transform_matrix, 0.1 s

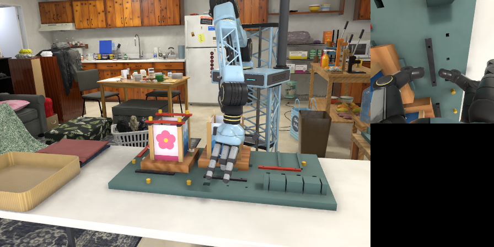R 764 401 66, 7 -2 -100, 95 29 6, 29, tips 0 -29 158, 30 125 157, 0 24 160, -30 121 160. Base. Camera 1642 988 542, -71 -64 -27, -66 75 -3
matrix: -0.288 0.955 0.073 0.764 0.957 0.290 -0.025 0.401 -0.045 0.063 -0.997 0.066; gripper: 0.029; thumb: 0.000 -0.029 0.158; index: 0.030 0.125 0.157; middle: 0.000 0.024 0.160; ring: -0.030 0.121 0.160
base: 0.000 0.000 0.000

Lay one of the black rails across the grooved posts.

matrix: -0.410 0.910 0.062 0.765 0.912 0.410 0.018 0.402 -0.009 0.064 -0.998 0.065; index: 0.030 0.124 0.157; middle: 0.000 0.023 0.160; ring: -0.030 0.125 0.156
